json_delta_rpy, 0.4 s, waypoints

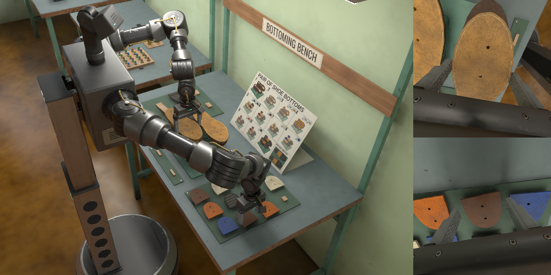R 428 -505 41, 0 0 -100, -99 -15 0, 79. L 371 -67 201, 0 0 -100, -100 -5 0, 99. Base. Camera -173 -1308 1315, 34 67 -66, 89 -46 0

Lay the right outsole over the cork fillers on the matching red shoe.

{"right": {"position": {"x": 0.0, "y": 0.2, "z": 0.1}}, "left": {"position": {"x": 2.3, "y": -21.5, "z": -14.5}, "rotation": {"roll": -0.3, "pitch": -0.3, "yaw": 0.0}, "grip": 0.86}}
